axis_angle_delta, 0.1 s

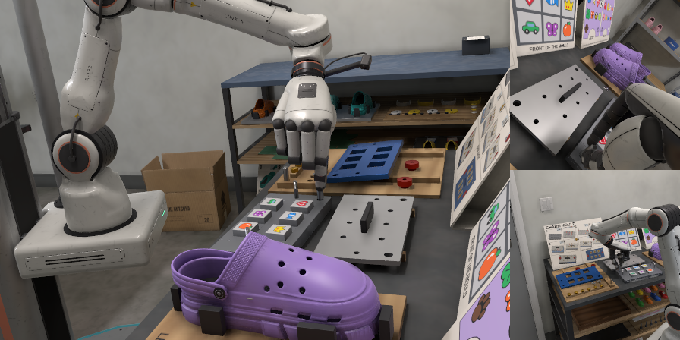R 566 -212 867, -4 -6 -100, -17 -98 6, 0, tips 22 51 177, 23 80 178, 9 62 96, -14 59 85, -30 58 77. Base. Camera 482 -1199 1224, -4 95 -31, 99 0 -11

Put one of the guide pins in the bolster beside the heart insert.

position: 0.0 -0.1 -0.5; rotation: 0.99 -0.05 -0.09 0.1; gripper: 0.0; thumb: 0.1 0.4 -0.1; index: 0.0 -0.4 -0.1; middle: 0.0 0.0 0.0; ring: 0.0 0.0 0.1; little: 0.1 0.0 0.1
base: 0.0 0.0 0.0
